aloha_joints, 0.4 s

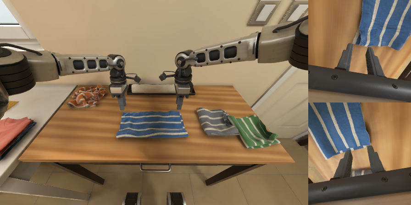R joints 105 19 -126 79 -61 71 -39, 480 -119 877, -16 -1 -99, 99 -7 -16, 33. L joints 92 24 -111 67 -69 84 -51, 492 157 855, -28 0 -96, -96 0 28, 29. Torso joints 385. Base. Head 0 46. Camera 121 0 1259, 70 0 -72, 0 -100 0
[1.603, 0.412, -1.938, 1.164, -1.210, 1.473, -0.887, 0.26, 1.835, 0.337, -2.192, 1.376, -1.067, 1.234, -0.682, 0.30, 0.385, 0.000, 0.000, 0.000, 0.000, 0.799]

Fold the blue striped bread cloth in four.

[1.748, 0.587, -1.968, 1.426, -1.303, 1.370, -0.798, 0.26, 1.922, 0.285, -2.189, 1.455, -1.060, 1.198, -0.380, 0.33, 0.385, 0.000, 0.000, 0.000, -0.001, 0.799]
